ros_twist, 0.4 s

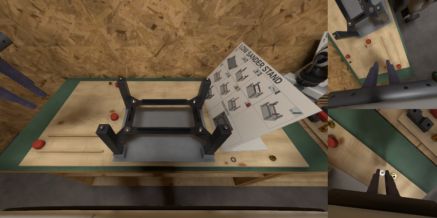R 509 -525 63, 0 0 -100, -87 -50 0, 18. L 367 339 285, 23 7 -97, -94 27 -21, 27. Base. Head 0 50. Camera 147 0 504, 64 0 -77, 0 -100 0

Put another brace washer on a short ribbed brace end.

right_twist: {linear: {x: 0.002, y: 0.001, z: 0.019}, angular: {x: 0.00, y: 0.00, z: 0.01}}
right_gripper: {position: 0.015}
left_twist: {linear: {x: 0.000, y: 0.000, z: 0.000}, angular: {x: 0.00, y: 0.00, z: 0.00}}
left_gripper: {position: 0.027}
cmd_vel: {linear: {x: 0.000, y: 0.000}, angular: {z: 0.000}}
head: {pan: 0.00, tilt: 0.00}
